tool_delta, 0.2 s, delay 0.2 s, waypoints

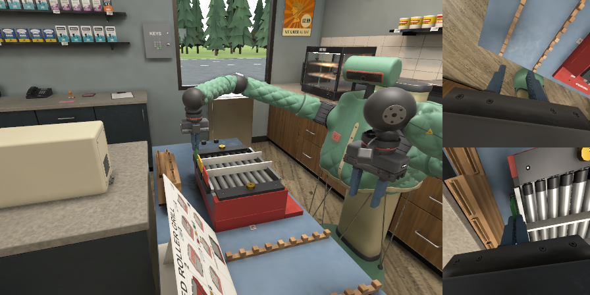R -111 411 952, 0 100 0, 96 0 27, 4. L 337 332 476, 0 100 0, -50 0 86, 42. Base. Camera 613, 0 40 92, 100 0 0

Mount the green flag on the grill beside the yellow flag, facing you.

R500500505499500499496 L501500500 B500500500
